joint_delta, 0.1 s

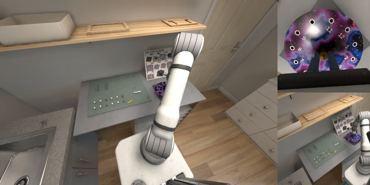R joints 41 38 105 0 37 -83, 461 -350 50, 0 -1 -100, 67 -75 1, 23. Torso joints 578. Base. Head -21 50. Camera -5 122 705, 60 -23 -76, -36 -93 0

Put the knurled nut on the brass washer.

R500501499505501771477 B500500500
